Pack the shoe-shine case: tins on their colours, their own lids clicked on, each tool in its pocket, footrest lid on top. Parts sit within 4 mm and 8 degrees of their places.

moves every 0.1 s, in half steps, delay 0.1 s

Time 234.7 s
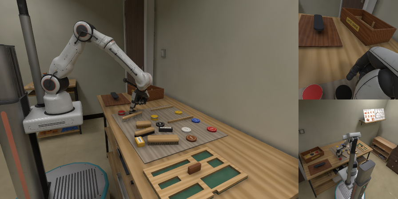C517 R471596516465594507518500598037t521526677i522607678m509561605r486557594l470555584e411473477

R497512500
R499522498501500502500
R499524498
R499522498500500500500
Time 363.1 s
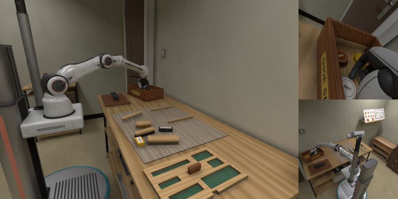C517 R479601637499600501496499600035t523528662i522604662m509564589r485561579l468560572e419514527

Rt499500500i500501502m500499505r500499502l500499502
Rt499499501m500499508r501497509l501497507
Rm500499508r501499507l500498505
R499494498m500500508r501499504l501498508
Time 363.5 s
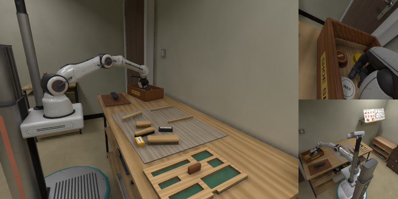C517 R479601637499600501496499600035t522528663i522605665m509563595r486558585l469557576e419514527

R499478498m500499507r500500503l501499506
R498458497m500499506
R498426491500502500500m500499504r499500503l501500502
R498404484500506500500r499500503l501500502
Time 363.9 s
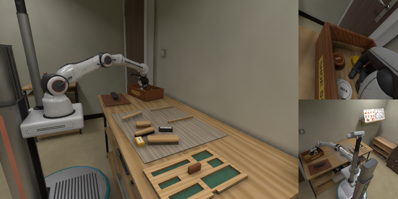C517 R479595637499600502496498600034t522528663i522605665m509562604r486558589l469556583e419512527

R498404471500512500500r500500503
R497424460498518501500
R498454444498526501500r500499502
R496476431500532500500
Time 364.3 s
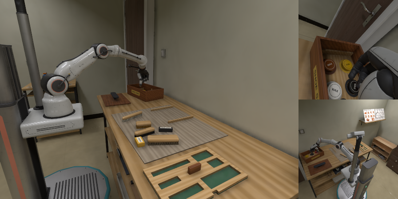C517 R478577630499600502508498600034t522528663i522605665m509562605r486558592l470556585e414498521

R494496429499532498500
R495510436497528500500
R495516454497518500500
R498510471499510498500
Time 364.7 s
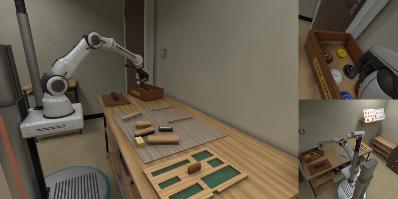C517 R478577616499600502530498595034t522528663i522605665m509562605r486557593l470556585e407482510

R499504486
R498502494498502501500
hold
R499498498
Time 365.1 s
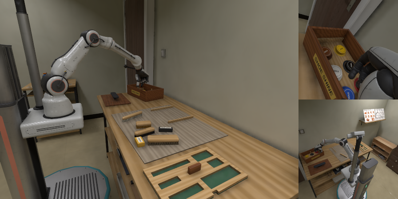C517 R478578614499600502534498594034t522528663i522605665m509562605r486557593l470556585e405479508

Ri499501500
Rt501495504i500506505m499500506
Rt503483511i503520512m498504529
Rt502473513i506533512m498533559
Rt494468508i509529507m500567561
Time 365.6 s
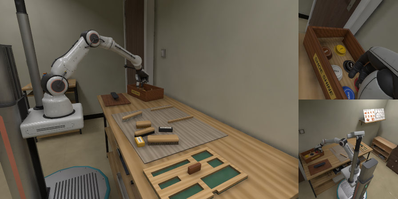C517 R478578614499600502534499594046t523521668i522614671m508561616r486557593l470556585e405480509

Rt496475501i504520500m502579538
Rt501487499i506505500
Rt502494499i504505499m501525501
hold
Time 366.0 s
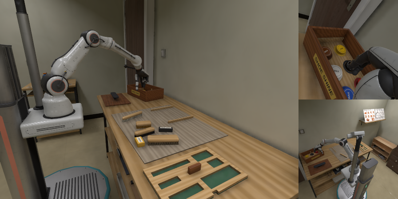C517 R478578614499600502534499594136t521487676i530646678m509641678r486557593l470556585e405480509

hold
R500486490500502500500t500509501i500491501m500492500
R499476478500508500500t500515501i500488501m500488500
R497472452500522500500t500514501i500488500m500488500
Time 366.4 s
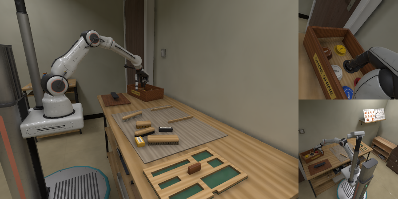C517 R478578613499600501534499594137t521487676i534646678m509647678r486557593l470556585e405479508

R496476428499534498500t500511500i500489500m500488500
R496482411499540498500t500512500i500488500m500488500
R495490404499544498500t500512500i500488500m500488500
R494498405497544500500t500511500i500489500m500488500
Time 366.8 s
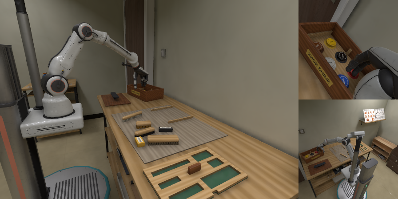C517 R477573599500600502555498583103t522505677i533629678m509630678r486557593l470556585e397470499

R493500410497540500500t500510500i500488500m500488500
R496502411497540500500t500509500i500488500m500488500
R496504411497540500500t500509500i500488500m500488500
R496506408496542501500t500509500i500488500m500488500
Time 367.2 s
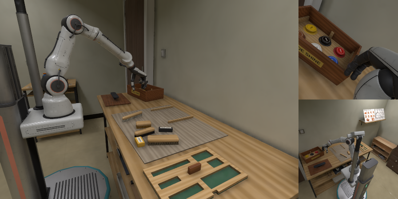C517 R476573579500600503579498561074t522519677i533613678m509614678r486557593l470556585e388462488

R495508404496544501500t500509500i500488500m500488500
R495510396496548501500t500509500i500488500m500488500
R495512396497550500500t500510500i500495500m500494500
R495514394497550500500t500511500i500495500m500495500
